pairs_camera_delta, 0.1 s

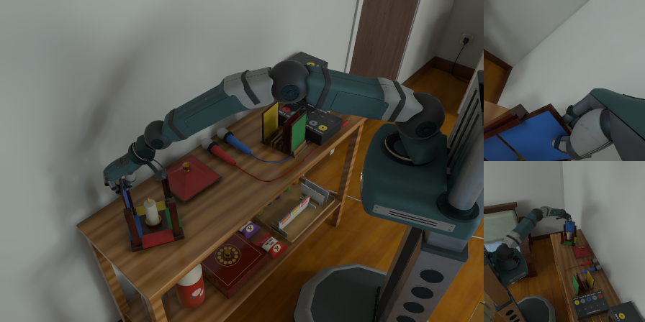R -346 78 1171, -14 57 81, -96 12 -25, 1, tips 15 38 124, 24 53 126, 6 54 125. Camera 1052, -1 -73 -68

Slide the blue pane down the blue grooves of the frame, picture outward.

position x=+0 y=+26 z=+24 rotation rx=+0.0 ry=-0.1 rz=+0.0 grip=-1 thumb thumb_x=+1 thumb_y=+8 thumb_z=-3 index index_x=-1 index_y=-4 index_z=-1 middle middle_x=+0 middle_y=-3 middle_z=-1
